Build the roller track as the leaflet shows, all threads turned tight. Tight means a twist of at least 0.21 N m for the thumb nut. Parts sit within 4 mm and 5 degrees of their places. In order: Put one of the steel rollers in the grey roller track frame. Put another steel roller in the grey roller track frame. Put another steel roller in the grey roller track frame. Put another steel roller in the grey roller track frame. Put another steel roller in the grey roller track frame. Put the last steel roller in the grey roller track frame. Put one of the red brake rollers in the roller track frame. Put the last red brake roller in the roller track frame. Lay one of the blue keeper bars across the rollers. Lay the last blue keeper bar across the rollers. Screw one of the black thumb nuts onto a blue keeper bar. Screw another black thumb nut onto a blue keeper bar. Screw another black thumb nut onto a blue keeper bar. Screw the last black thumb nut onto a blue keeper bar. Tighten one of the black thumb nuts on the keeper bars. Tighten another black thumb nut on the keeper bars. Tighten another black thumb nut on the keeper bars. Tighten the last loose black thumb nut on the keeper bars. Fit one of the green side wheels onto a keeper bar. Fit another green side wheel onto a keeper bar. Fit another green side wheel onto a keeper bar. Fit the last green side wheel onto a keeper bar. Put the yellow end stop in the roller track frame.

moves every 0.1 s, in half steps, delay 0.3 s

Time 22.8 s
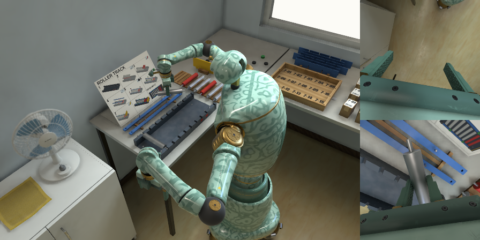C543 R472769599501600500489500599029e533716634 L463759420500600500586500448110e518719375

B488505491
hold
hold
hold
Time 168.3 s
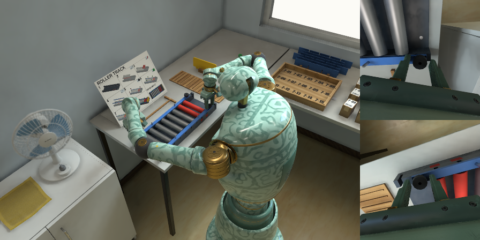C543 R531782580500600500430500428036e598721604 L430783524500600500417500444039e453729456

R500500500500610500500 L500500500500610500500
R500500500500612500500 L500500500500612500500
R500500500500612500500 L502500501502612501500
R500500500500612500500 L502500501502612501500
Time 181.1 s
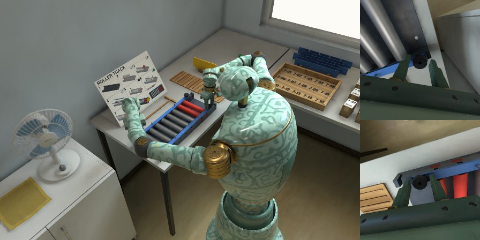C543 R531782580500600500433500426041e598721604 L430783524500600500404500472041e453729455

R501500498500500500460 L500498500502500501460
hold
hold
hold
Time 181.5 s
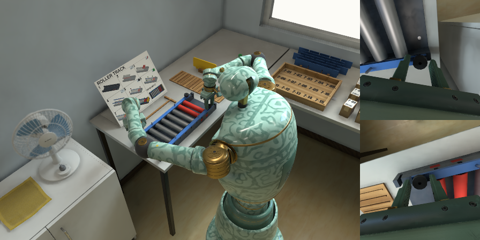C543 R531782580500600500433500426041e598721604 L430783524500600499411500454041e453729456

R501500498500508500500 L501498498500510500500
R501500498500524500500 L501500498500524500500
R501500498500550500500 L501500498500550500500
R501500498500580500500 L501500498500580500500
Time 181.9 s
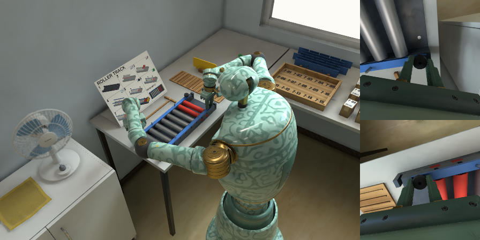C543 R531782580500600500433500426028e598721604 L430783524500600500411500454027e453729456

R501500498500600500500 L501500498500598500500
R501500498502606501500 L501500498500604500500
R501500498502606501500 L501500498500606500500
R501500498500608500500 L501500498500606500500
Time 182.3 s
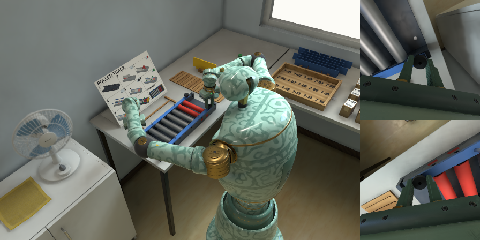C543 R531782580500600500411500454028e598722604 L430783524500600500401500488027e453728455

R501500498500606500500 L501500498500604500500
R500500497500608500500 L500500500500606500500
R498500499500608500500e497506500 L500500500500606500500
R498500499500606500500 L500500500502606501500
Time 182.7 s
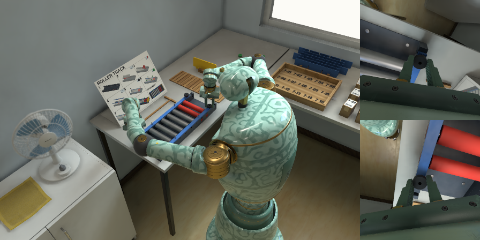C543 R531782580500600500405500530028e599725604 L430783524500600500420500561027e453724455

R498500499500606500500 L500500500502606501500
R498500499500606500500 L500500500502604501500
R498500499500608500500 L500498500502604501500
R498500499500608500500 L500498500502606501500
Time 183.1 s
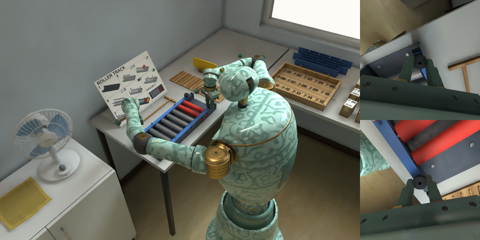C543 R531782580500600500454500589028e599727604 L430783524501600500486500599027e452722455

R497500500500606500500 L500498500502606501500
R499500502500606500500 L500498500502606501500
R499500502502608501500 L500498500502606501500
R499500502502608501500 L500498500502606501500
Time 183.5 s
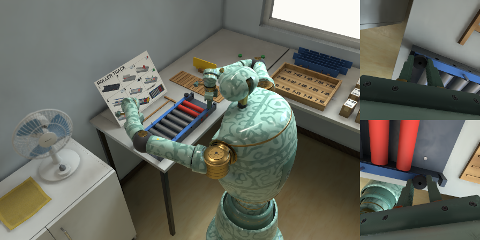C543 R531782580501600499530500595028e599730604 L430783524502600499559500581027e453719456

R499500502502608501500 L500498500502606501500
R499500502502608501500 L500498500503606500500
R499500502501606498500 L500498500503606500500
R500500500500608500500 L500498500502606501500
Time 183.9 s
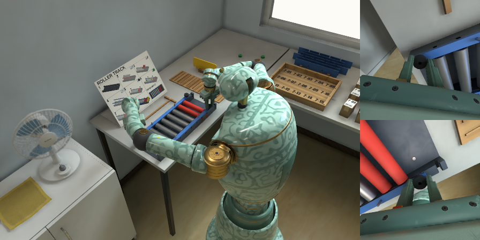C543 R531782579500600499589500546028e599733603 L430783524501600499599499517027e453717457

R500500500500608500500 L500498500502606501500
R500500500500610500500 L500498500500608500500
R500500500500588500500 L500498500500588500500
R500500500500546500500 L501498498500548500500
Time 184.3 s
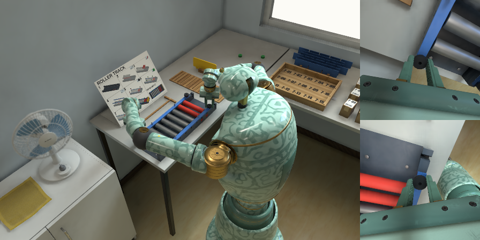C543 R531782580500600499596500471027e599736602 L430783524501600499583499444027e453716457

R500500500500518500500
hold
hold
R500500500500550500500 L502498501502550501500
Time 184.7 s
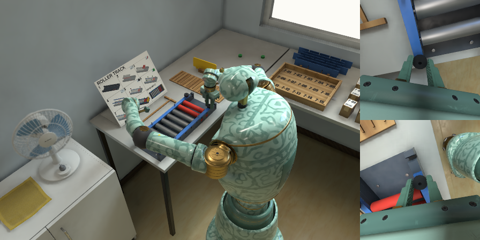C543 R531782580500600499566500425028e599739602 L430783524501600499540499408029e453715457

R500500500500594500500 L502498501502594501500
R500500500500610500500 L500498500500610503500
R500500500501600498500 L500498500499600502500
R500500500501564498500 L500498500500564500500
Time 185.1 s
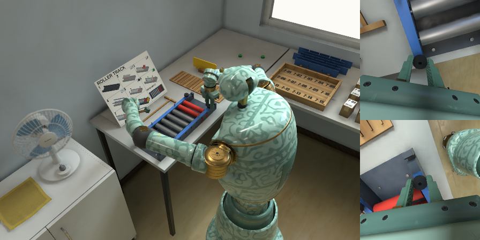C543 R531782580500600499555500417030e599740601 L430783524501600500528499404030e453714457

R500500500500528500500
L500498500500508500500
hold
hold
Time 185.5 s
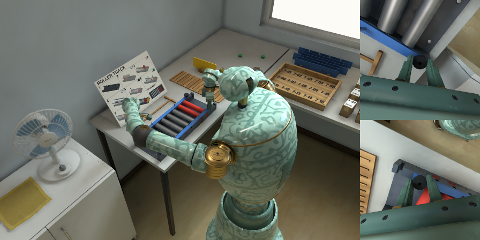C543 R531782580500600500494500400029e598744600 L430783524500600499465499406029e453713457

R503500500500502500513 L501498498502504501513
hold
L501500498500502500500
R500498500
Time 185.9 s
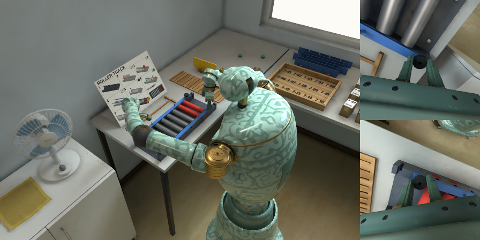C543 R531782580500600500491500400028e598744600 L430783524500600499463500407029e453713457

R498494499 L501494498
R498472499 L503470500
R500448500500496500500 L504444498500494500500
R495440506500468500500 L511440493500462500500
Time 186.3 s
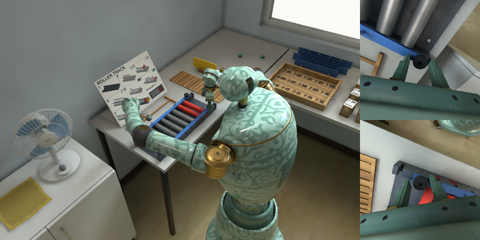C543 R531782580500600500491500400041e598744600 L430783524500600500462500408041e453713457

R487450510500436500500 L517452485500428500500
R482472514500414500500 L523474480500406500500e489492471
R479492517500402500500 L526492480500396500500
R478500518500396500500 L527502478500390500500
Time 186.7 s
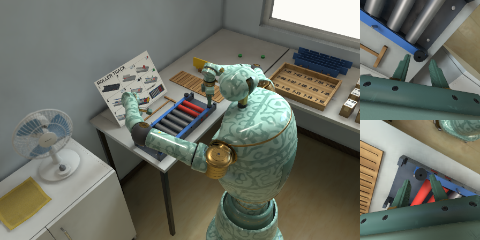C543 R530772581500600500507500400041e596739602 L431773523500600500479500402041e453708455

R478502518500396500500 L527502478500390500500
R479502517500396500500 L527502478501390498500
R479502517500396500500 L527502478501390498500
R479500517502396501500 L527502478500390500500
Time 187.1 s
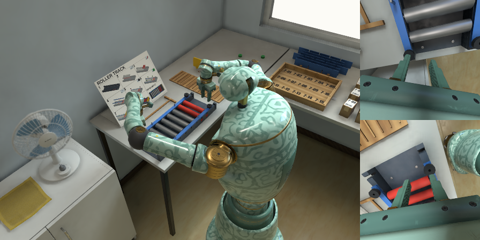C543 R525770584500600499570499429041e593733603 L436771519499600499552500415041e451707449

R479500517502396501500 L527502478498390499500
R479502517500396500500 L526500480500390500500
R478502518500396500500 L526502480500390500500
R478502518500396500500 L527502478501390498500
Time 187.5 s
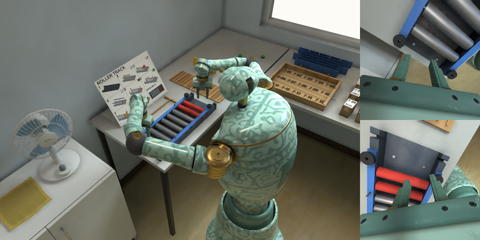C543 R521771588500600500599500488041e590729604 L441772515500600499595500469041e449709443

R479500517500396500500 L527502478501390498500e494528475
R479500517500396500500 L527502478500390500500
R478502518499396502500 L526502480498390499500
R478502516499396502500 L526502480500390500500
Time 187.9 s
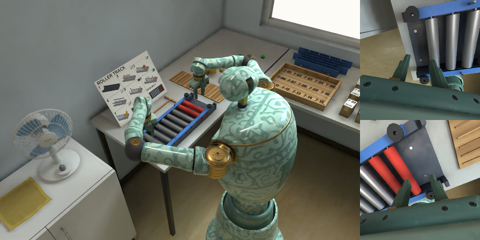C543 R516772592501600500574500567041e587725604 L447772510500600500583500556041e448712438

R479502517500396500500 L527504478500392500500
R479500517502396501500 L527502478500390500500
R479500517500396500500 L527502478501390498500
R479502517500396500500 L526502480501390498500
